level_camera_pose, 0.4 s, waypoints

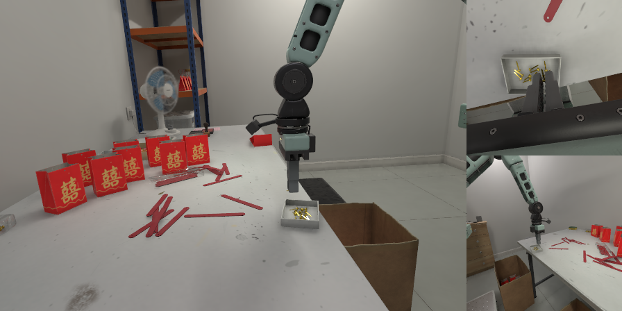R 118 230 599, 0 100 0, 4 0 100, 6. Camera 992, -1 25 97, 100 6 0
R530557400500600500504500600006

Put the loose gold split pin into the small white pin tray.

R530557398500600500504500600000
